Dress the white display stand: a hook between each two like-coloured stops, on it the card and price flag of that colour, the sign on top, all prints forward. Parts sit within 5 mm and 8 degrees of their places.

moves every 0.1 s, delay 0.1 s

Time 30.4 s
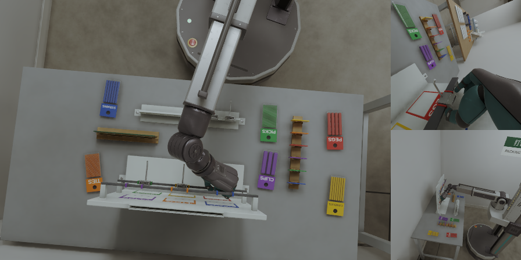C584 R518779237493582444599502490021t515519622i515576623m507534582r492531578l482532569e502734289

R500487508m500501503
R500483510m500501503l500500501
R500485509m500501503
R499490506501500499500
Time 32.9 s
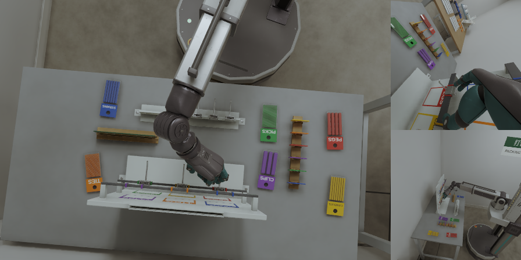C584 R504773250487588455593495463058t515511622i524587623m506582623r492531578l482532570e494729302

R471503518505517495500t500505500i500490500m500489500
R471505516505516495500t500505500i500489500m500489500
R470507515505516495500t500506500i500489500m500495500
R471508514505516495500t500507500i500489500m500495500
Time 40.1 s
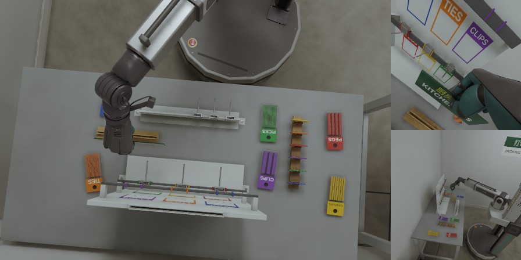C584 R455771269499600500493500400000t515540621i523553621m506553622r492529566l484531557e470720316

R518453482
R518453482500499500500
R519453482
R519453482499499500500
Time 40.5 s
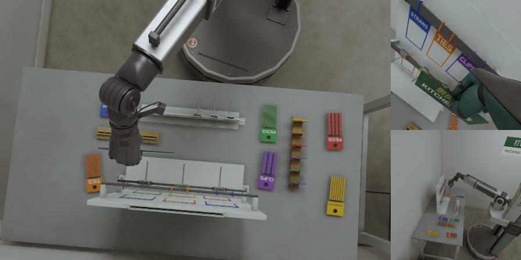C584 R464749262499600500494500400000t515540621i523553621m506553622r492528565l484531557e476702309

R519453481
R519453481500499499500
R520453481
R519454481
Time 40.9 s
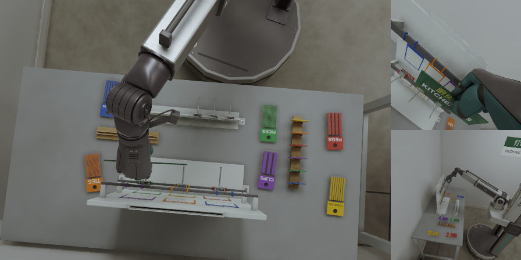C584 R472728254500600499495499400000t515540621i523553621m506553622r492528565l484531557e483684301

R520454480499499500500
R520455478
R519456476
R519457474499499499500
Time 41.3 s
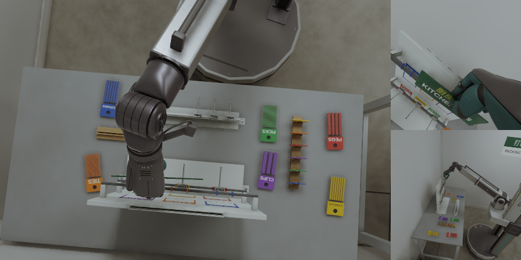C584 R482708244499600499496499400000t515540621i523553621m506553622r492528565l484531557e490666292

R517464472
R515473471499499500500
R509487477
R504500485499500500500
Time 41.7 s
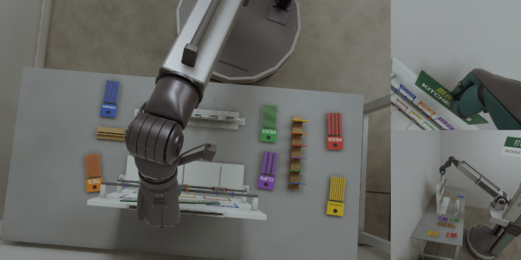C584 R489693232500600498498498400000t515540621i523553621m506553622r492528565l484531557e494655281

R500505492
hold
hold
hold
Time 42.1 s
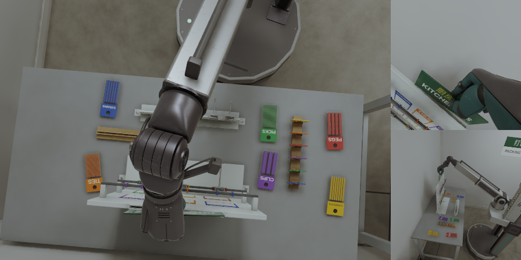C584 R490695229500600497497497400000t515540621i523553621m506553622r492528565l484531557e495656279

hold
hold
R499499501
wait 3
R499500499500502500500
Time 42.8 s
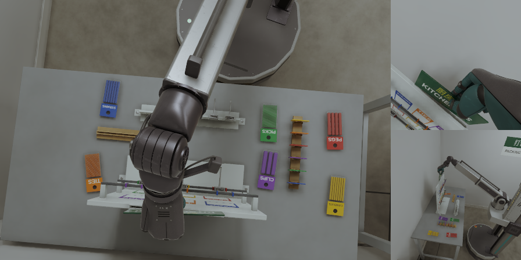C584 R490695229500600497497497400000t515540621i523553621m506553622r492528565l484531557e495656280

R499501499501503500500
R500501499501504500500
R500500499501504499500
hold
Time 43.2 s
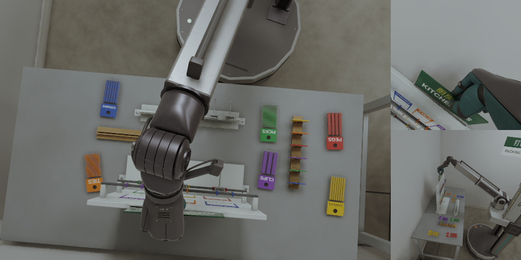C584 R490695229500600498493498400000t515540621i523553621m506553622r492528565l484531557e496656279

hold
R499500500
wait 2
R499502500t501513495r500500497
R499505499501500500500
R499506499
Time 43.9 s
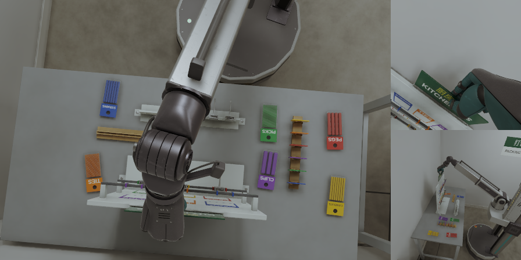C584 R490696229500600499492499400000t515540621i523553621m506553622r492528565l484531557e496657278

R500506500
R500506501
R499505500
hold
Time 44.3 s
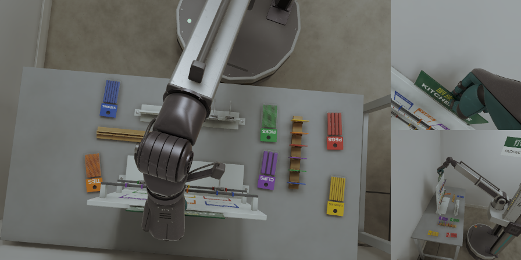C584 R490698229500600499492499400000t514540621i523553621m506553622r492528564l484531556e496659278

hold
hold
R500502500500499501500
R500505500
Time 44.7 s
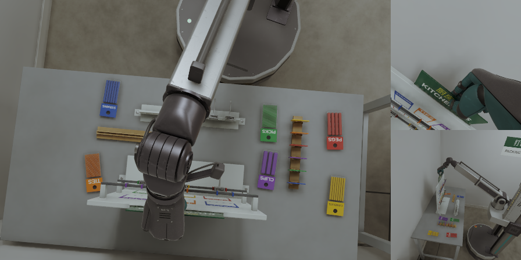C584 R490699229500600499492499400000t514540621i523553621m506553622r492528564l484531556e496660278

R500506500500498501500
R501506500500497501500
R501505499
Rt502510496i500495498m500495497r500500499
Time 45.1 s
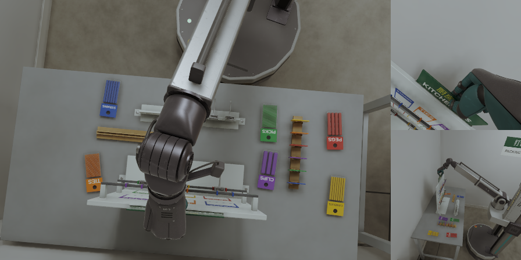C584 R490701229498600499495499400000t514539621i523553621m506553622r492528564l483531556e496661278

Rt500504499i500498500m500498500l500500501
Rt500499500i500501500m500501500r499500500l500500499
Rr499500500l501500500
Ri499501500m500501499r500500499l501500500
Rt500499500m500502500r501500500
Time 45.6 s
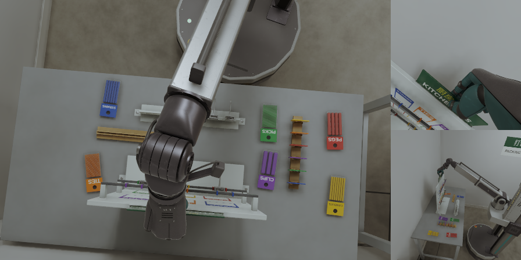C584 R490701229498600499495499400002t514537622i523554621m506554622r492528565l483531556e497661278

Rt500497500i500503501m500503500
Rt500493500i500508502m500508501r500500503l500500505
Rt501492500i501510502m500510501r499500503l499500505
Rt501495500i501508501r499502507l499501509
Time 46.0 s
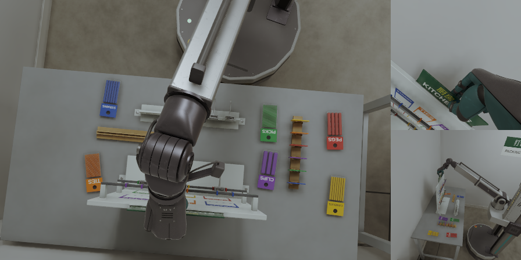C584 R490701229498600499495499400015t514531622i523562623m506562623r492528567l483531559e496661278

Rm500504500r499501506l500500506
Rl500500503
Rr500501503l500500505
Rr500501503
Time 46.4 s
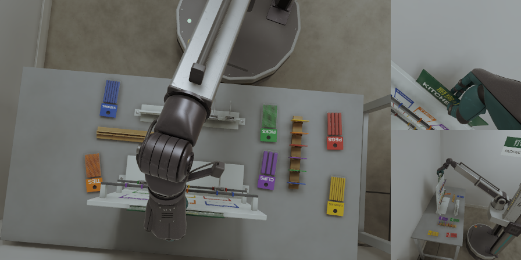C584 R490701229498600499495499400021t515529622i524566623m506566623r492530574l482531565e496661278

Rr500501503
Rr499501502l500501502
hold
Rl500501502
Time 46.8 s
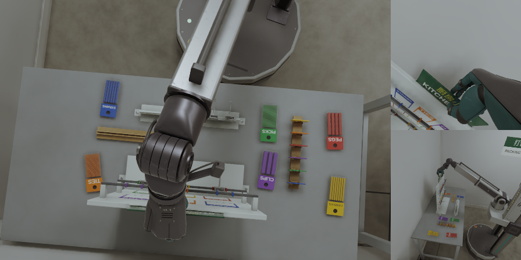C584 R490701229498600499495499400021t515529622i524566623m506566623r491531577l482531569e496661278

hold
Rl500501501
R499496500
R499490500
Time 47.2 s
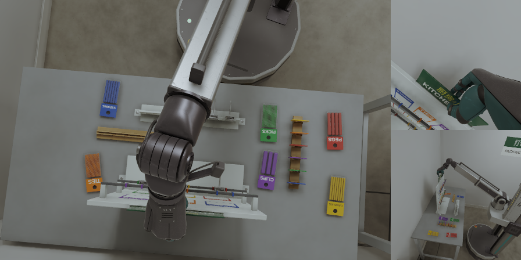C584 R490700229498600499495499400021t515529622i524566623m506566623r491531578l482532570e496661278

R500483501
R501477501499500500500
R506480501496499499500t500497500i500503500m500503500
R513488503491498497500t500493500i500507500m500507500
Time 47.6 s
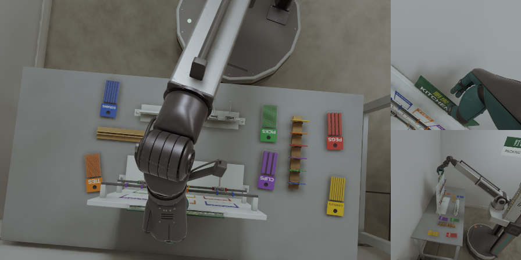C584 R492692229499600497496497400023t515529622i524566623m506566623r491531578l481532570e497654279

R520497505487496495500t500490500i500510500m500510500
R524502506484495495500t500489500i500510499m500511500
R527505507483496494500t500489500i500511499m500511500
R529506507483496494500t500489500i500511500m500511500
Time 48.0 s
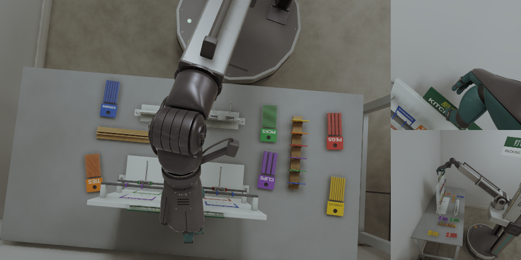C584 R503692231507596475501474403048t515516622i524579623m506580623r491531578l481532570e503662291

R530508508483496494500t500489500i500509500m500510500
R531511508483496493500i500507500
R533515508482497493500
R534517509482498493500
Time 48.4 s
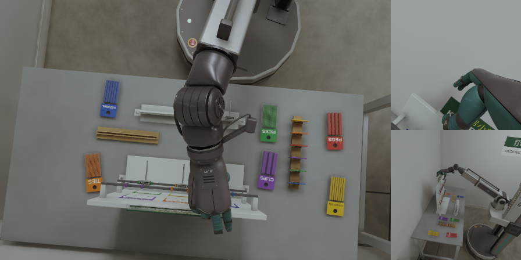C584 R517696233517585451502450414068t515506622i524589623m506589623r491531578l481532570e512677303

R537522510483499493500
R540526510483501493500
R540530510484503492500
R540533509486505492500
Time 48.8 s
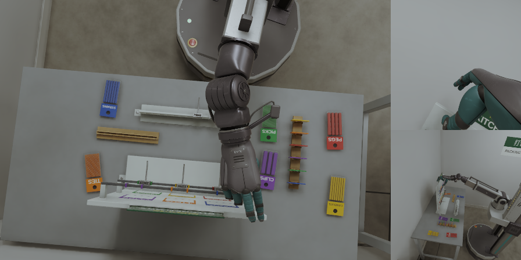C584 R535706237524568430495429429069t515506622i524590623m506589623r491531578l481532570e526699315

R539535509489508492500
R539536508492511491500
R531532507495510493500
R520521505497507496500
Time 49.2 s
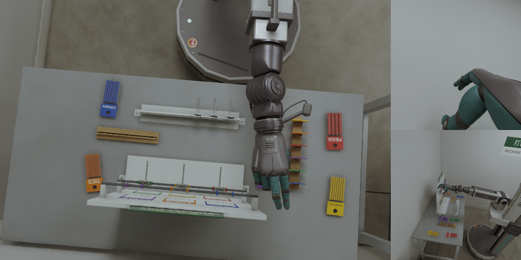C584 R552721240520555419477422442069t515505622i524590623m506589623r491531578l481532570e545719322

R513515503499505497500
R512515502500505497500
R512516503501506497500
R515520505501507496500
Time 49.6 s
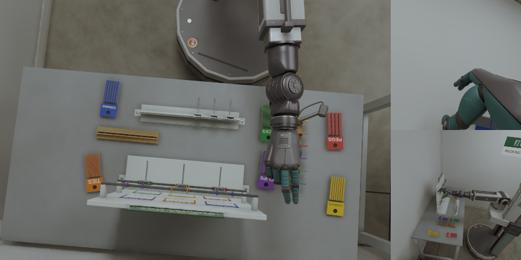C584 R558728242516553417468423445069t515505622i524590623m506589623r491531578l481532570e554725324

R523530508502511494500
R529537512503514493500
R531541515505515493500
R529541516506516494500
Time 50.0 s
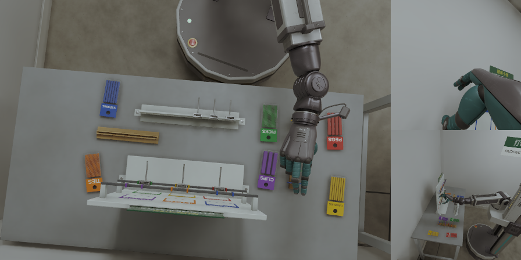C584 R570743247505555416450429450069t515505622i524590623m506589623r491531578l481532570e572735328

R527540517508516494500
R526538517509515494500
R524535517510514494500
R523533516511514494500
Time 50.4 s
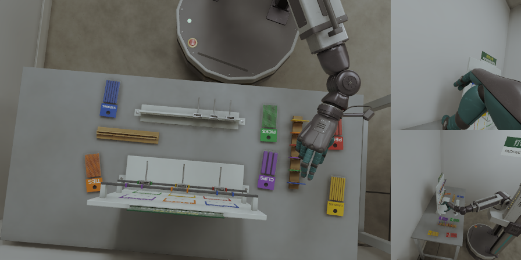C584 R581760255492564424433440456069t515505622i524590623m506589623r491531578l481532570e591743330

R522531516512514493500
R522530515513513493500
R521528515513512493500
R521527514513512493500
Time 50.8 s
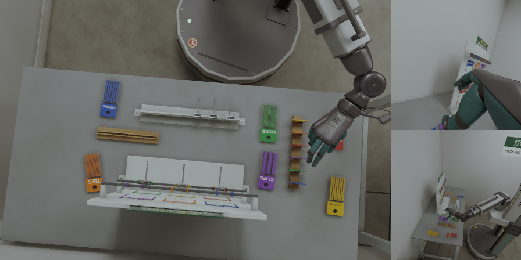C584 R591774263485578439419455462069t515505622i524590623m506589623r491531578l481532570e606746328

R521527513514512493500
R521526513514512493500
R521525513514511493500
R520525513514511493500
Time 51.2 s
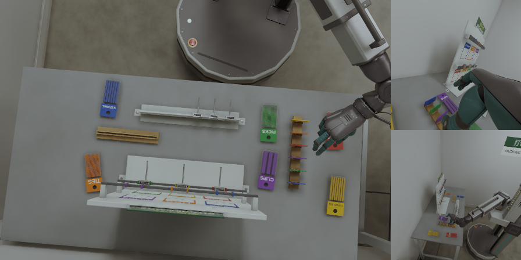C584 R601787271484590458410470470069t515505622i524590623m506589623r491531578l481532570e618748324

R518525512514511492500
R518525512514511492500
R517525511514511493500
R516525511515511493500
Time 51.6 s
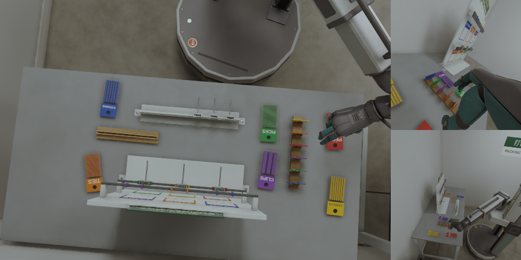C584 R610799278489597480403485481069t515505622i524590623m506589623r491531578l481532570e627751317

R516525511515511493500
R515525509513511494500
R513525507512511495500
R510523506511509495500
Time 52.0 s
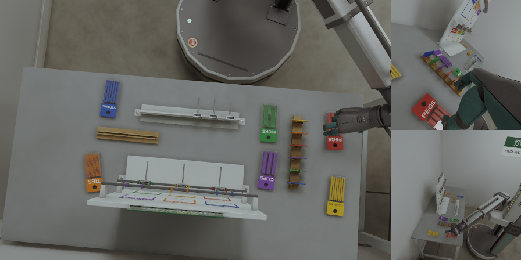C584 R617811284496600501400496496069t515505622i524590623m506589623r491531578l481532570e632757308

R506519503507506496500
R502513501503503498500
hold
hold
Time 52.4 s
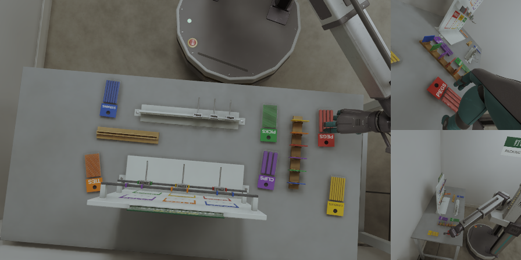C584 R619817285499600508400499501069t515505622i524590623m506589623r491531578l481532570e633761305

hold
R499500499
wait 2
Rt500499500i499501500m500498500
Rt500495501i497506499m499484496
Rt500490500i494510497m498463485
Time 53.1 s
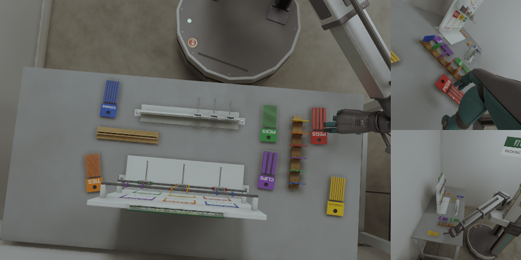C584 R619817285499600508400499501069t515504622i522591622m506584622r491531578l481532570e633761305

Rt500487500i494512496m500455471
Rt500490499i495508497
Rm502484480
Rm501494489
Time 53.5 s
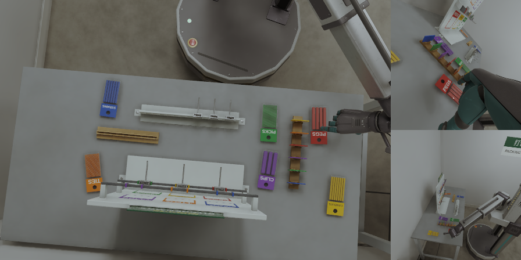C584 R619817285499600508400499501065t515491622i516603619m506540593r491531578l481532570e633761305

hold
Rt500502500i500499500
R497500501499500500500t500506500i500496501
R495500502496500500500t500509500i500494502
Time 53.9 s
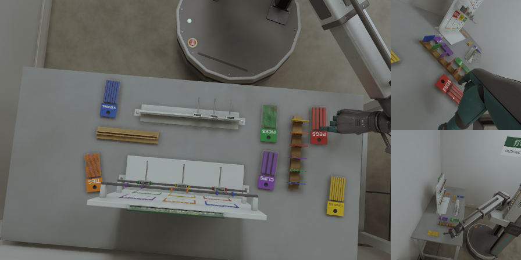C584 R619817286499600507400499501061t515493622i515602619m507537587r491531578l481532570e633761305

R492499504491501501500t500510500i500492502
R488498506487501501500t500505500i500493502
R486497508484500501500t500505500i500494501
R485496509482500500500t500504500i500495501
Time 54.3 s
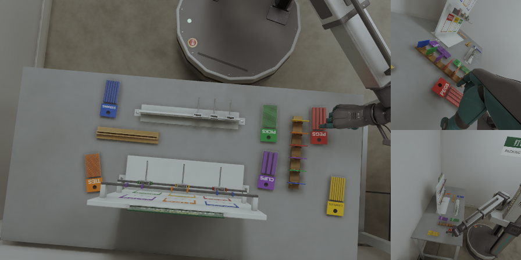C584 R615816288498599489400498502048t515502622i516593621m507537587r491531578l481532570e629761316

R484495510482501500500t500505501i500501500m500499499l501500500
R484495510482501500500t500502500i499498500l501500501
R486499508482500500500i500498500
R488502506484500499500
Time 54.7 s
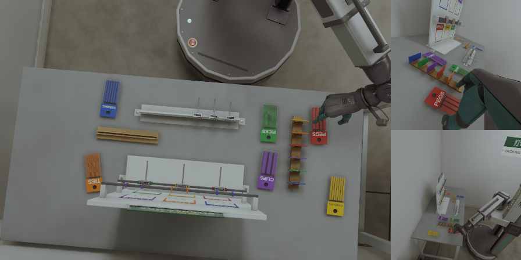C584 R608814291498592462400499503042t515506622i515590622m507536586r491531578l482532570e622763331

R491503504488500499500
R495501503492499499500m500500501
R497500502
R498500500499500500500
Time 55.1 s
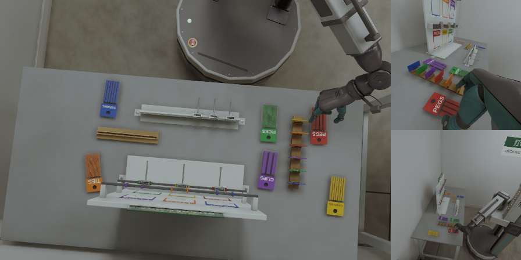C584 R606815292499587450400501502042t515506622i515589622m507536587r491531578l482532570e619765338

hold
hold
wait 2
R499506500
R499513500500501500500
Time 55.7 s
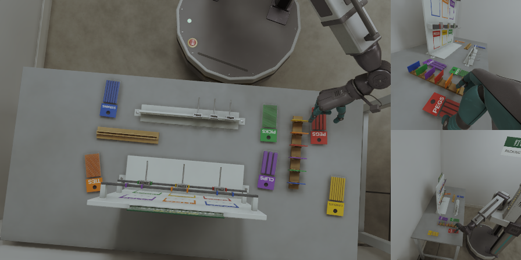C584 R606815292499586450400500502042t515506622i515589622m507536587r491531578l482532570e619766338

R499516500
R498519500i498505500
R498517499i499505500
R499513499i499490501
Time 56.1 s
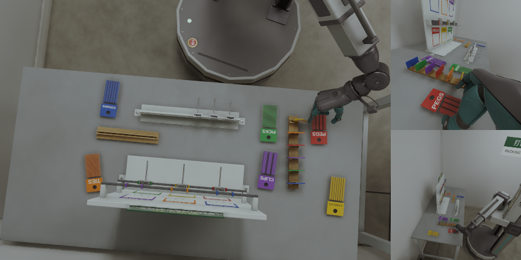C584 R606822292498586450400500503041t515506622i515589622m507536587r491531578l482532570e620772337

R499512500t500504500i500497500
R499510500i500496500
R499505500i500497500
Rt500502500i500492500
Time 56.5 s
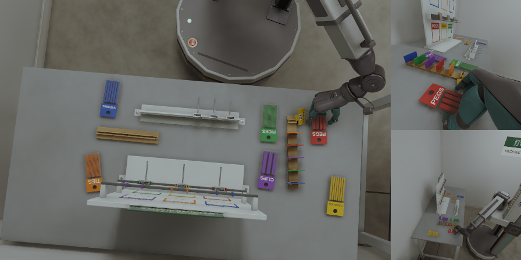C584 R606827292498586449400500503036t515509622i515583623m507536587r491531578l482532570e620776337

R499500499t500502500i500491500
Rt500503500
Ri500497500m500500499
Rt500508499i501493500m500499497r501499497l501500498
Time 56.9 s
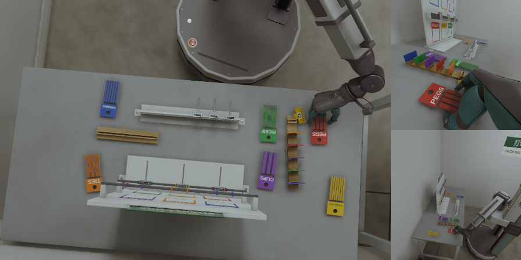C584 R606827292498586450400500503032t515510622i515578623m507536587r491531578l482532570e620776337

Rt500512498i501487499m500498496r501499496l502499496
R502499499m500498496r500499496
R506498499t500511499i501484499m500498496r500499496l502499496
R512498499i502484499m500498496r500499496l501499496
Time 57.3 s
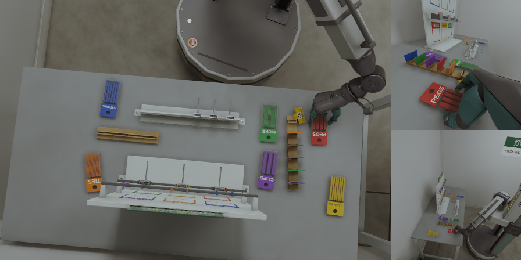C584 R607827292498586450400500503029t515512622i515578623m507534582r492530575l483531566e621776337

R515499498t500509499i501488499m500499497r500499497l501500498
R513500498t500504500i500497500m500501501r500500501l500500501
R508502499t500501500i499501500m500501503l500500503
R503501499t500500499i500501500r500501502
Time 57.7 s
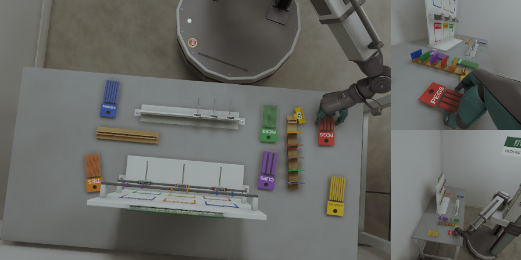C584 R613827291498586450400500503030t515511623i515579623m507533581r492530573l483530564e626776336

R500500499i500501500
Rt500499500l500501501
Rt500497500i500503500
Rt500493500i500508499m500501501r500500501l500501502
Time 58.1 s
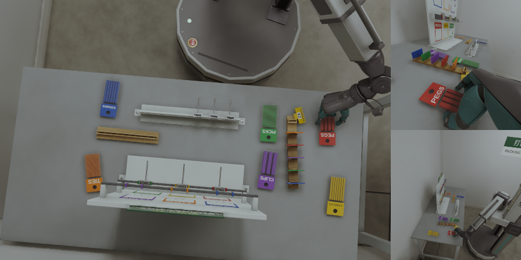C584 R613827291498586450400500503033t515510622i514582623m507533583r492531575l483531566e626776336

Ri500508499m500501502r500500502
Rt500497500m500501502l500501503
Rt500501500i501502500m499502503
R499499500t500501500r499501501
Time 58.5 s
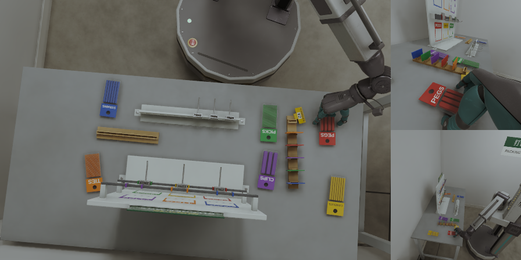C584 R613827291498586450400500503043t515505622i515590622m507535585r492531578l483532569e626776336

R499494500l499501502
R499487500
R499479499
R499472499
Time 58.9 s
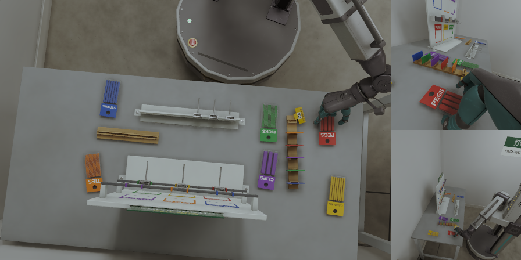C584 R613822291498586450400500503043t515505622i515590622m506536586r491532579l482532570e626771336

R499469499
R499470500
R499476500
R499484499
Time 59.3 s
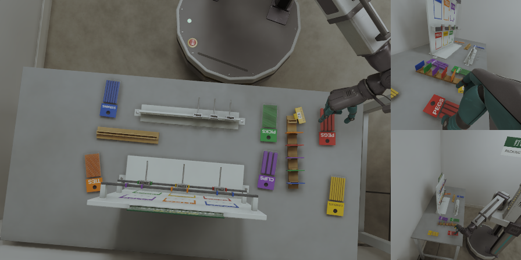C584 R613809292499587450400500503043t515505622i515590622m506536586r491532579l481532570e626761337

R499492499
hold
hold
hold
hold
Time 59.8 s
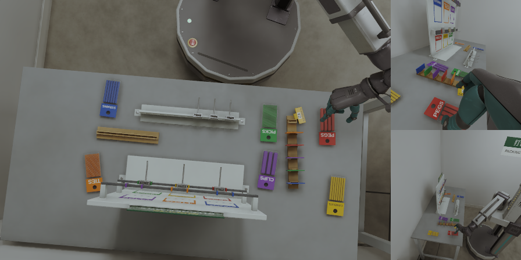C584 R613807291498586450400500503043t515505622i515590622m506536586r491532579l481532570e626759337

hold
Rt500499500i501502500m500502504
Rt500494501i502506499m499511519
Rt500489501i503511498m499538534
Rt500487500i506511497m500556530
Rt500491499i506508498m501548516
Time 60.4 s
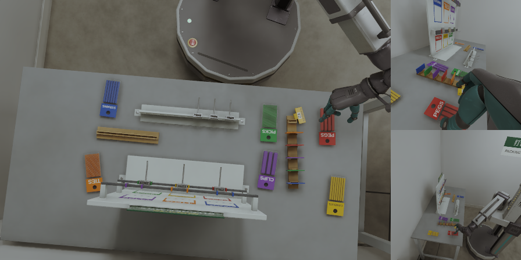C584 R613807291498586450400500503067t515497623i518598621m504560615r491532579l481532570e626759337

Rm502530503
Rm501516500
Rm501509499
Rt500502500i500498500m500499499
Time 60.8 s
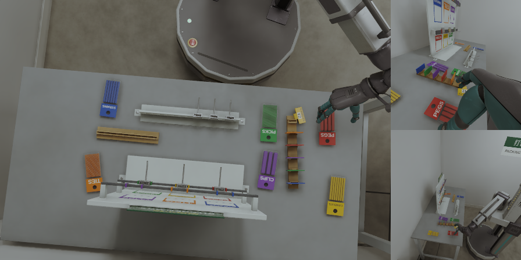C584 R613807291498586450400500503093t515490622i523604619m506602624r491532579l481532570e626759337

R498501499502500500500t500506500i500495502m500492500
R498503498505500500500t500509500i500493502m500489500
R499506496510500500500t500510500i500491503m500490500
R499508495514501500500t500505500i500492502m500496500
